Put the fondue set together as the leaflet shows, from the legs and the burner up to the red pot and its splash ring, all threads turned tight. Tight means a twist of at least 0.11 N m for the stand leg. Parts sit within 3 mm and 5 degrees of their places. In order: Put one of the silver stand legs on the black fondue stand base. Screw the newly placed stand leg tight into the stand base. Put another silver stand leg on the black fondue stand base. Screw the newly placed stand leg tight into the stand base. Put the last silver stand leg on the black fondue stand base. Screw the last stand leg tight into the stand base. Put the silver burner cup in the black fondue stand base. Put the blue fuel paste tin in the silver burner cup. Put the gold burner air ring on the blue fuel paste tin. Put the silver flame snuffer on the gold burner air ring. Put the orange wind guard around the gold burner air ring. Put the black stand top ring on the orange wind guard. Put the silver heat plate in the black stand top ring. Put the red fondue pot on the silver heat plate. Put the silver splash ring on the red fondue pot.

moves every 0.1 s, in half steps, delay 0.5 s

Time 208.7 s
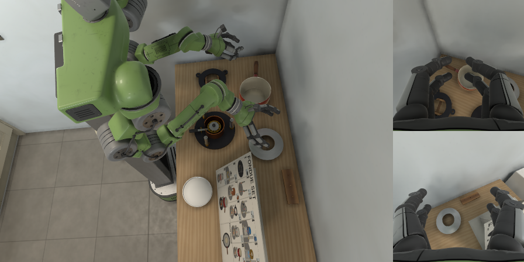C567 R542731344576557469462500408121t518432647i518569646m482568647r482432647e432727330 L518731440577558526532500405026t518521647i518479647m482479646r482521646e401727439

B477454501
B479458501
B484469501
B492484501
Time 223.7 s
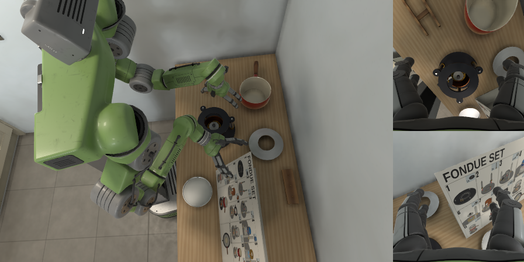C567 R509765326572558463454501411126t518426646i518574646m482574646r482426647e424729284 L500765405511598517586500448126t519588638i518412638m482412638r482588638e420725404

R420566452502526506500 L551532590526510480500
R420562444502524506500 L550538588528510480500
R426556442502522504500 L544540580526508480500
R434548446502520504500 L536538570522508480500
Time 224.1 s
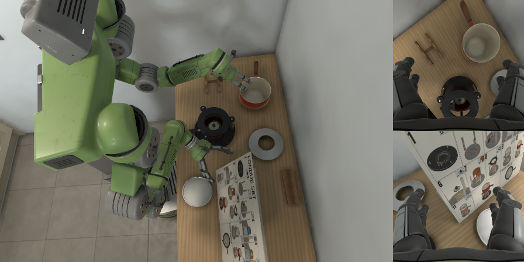C567 R492783323565559453441501419126t518426646i518574646m482574646r482426647e432731280 L513761425522592533583500444126t519588638i518412638m482412638r482588638e425725405

R450534458502518506500 L526532552516506484500
R464522470502512506500 L518522534510504490500
R478512486 L508512518506502494500
R490504498500504502500
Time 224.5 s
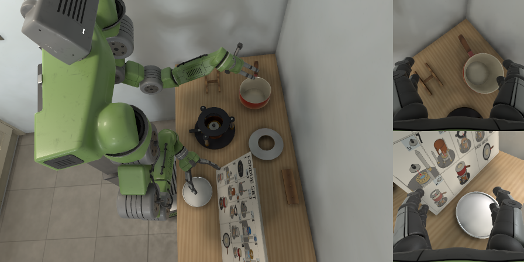C567 R475797312555561443428501431126t518426646i518574646m482574646r482426647e438731277 L524768444536580548579501439126t519588638i518412638m482412638r482588638e427731406

hold
R498498500 L498500498
Re502510496
hold
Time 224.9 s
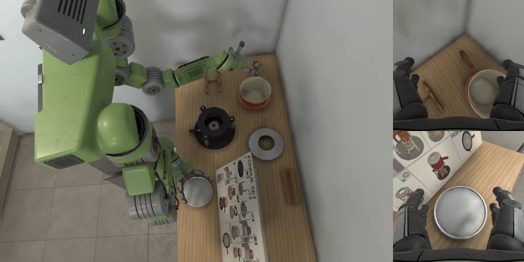C567 R466804303549563439422501438126t518426646i518574646m482574646r482426647e444731273 L530773455544572554577501436126t519588638i518412638m482412638r482588638e427735407

Rt500498499i500502499m500501499r500498499
Rt500491496i500509496m500509496r500491496
Rt500482488i500519489m500519489r500481489
Rt500477484i500524485m500524485r500476485
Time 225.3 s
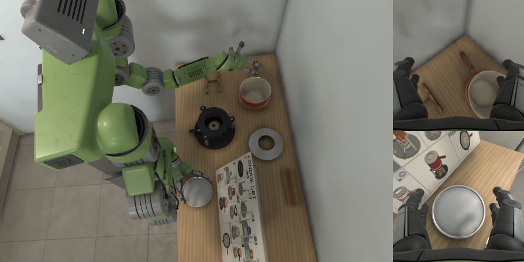C567 R465804303547563438421500439126t518426646i518574646m482574646r482426647e444731273 L530774455545571554577501436126t519588638i518412638m482412638r482588638e426735407

Rt500481485i500520486m500520486r500480486
Rt500490491
hold
Rr500498498
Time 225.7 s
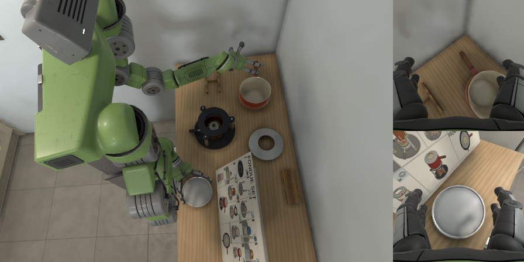C567 R465804303547563438421500439126t518421644i518579644m482579644r482421645e444732273 L530774455545571554577501436126t519588638i518412638m482412638r482588638e426735407

hold
R502508496t500506505i500493504m500494504r500506504
R508522490t500511510i500488508m500488508r500512508
R510530488t500512509i500489507m500488507r500512507
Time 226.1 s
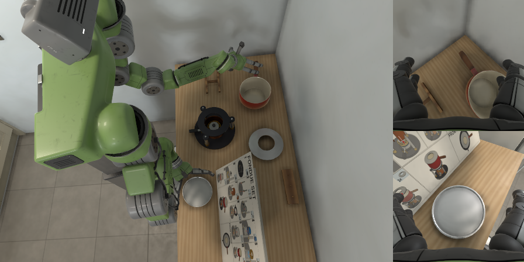C567 R465804303547563438421500439126t518399627i518601630m482601630r482399630e444732273 L530774455545571554577501436126t519588638i518412638m482412638r482588638e426735407

R506532488t500506505i500495503m500491505r500509505
R502532494t500506504i500497502m500493504r500507504
R502530498502498500500i500495503m500495503
R500520500t500502501i500495503m500496502r500504502
R498508500t500509504i500482508m500484507r500516507
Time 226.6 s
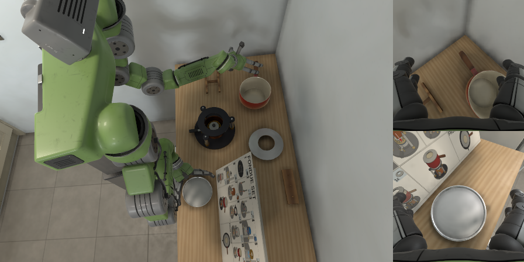C567 R466806302547563438421500439126t518404632i518595633m482597633r482403633e443733273 L530774455545571554577501436126t519588638i518412638m482412638r482588638e426735407

Rt500501500i500498501m500498501r500502501
Rt500507504i500489505m500489505r500511505
Rt500513505i500480506m500478507r500522507
Rt500526508i500460508m500459508r500541508
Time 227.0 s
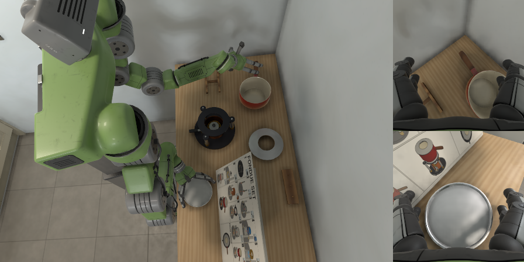C567 R468813301548563438421500439126t518414639i518588638m482587639r482413639e442736273 L530774455545571554577501436126t519588638i518412638m482412638r482588638e426735407

Rt500528506i500456504m500452506r500549506
Rt500521503i500466500m500451506
Rt500511501i500481499r500548506
Rt500471493i500531497m500486503r500513503
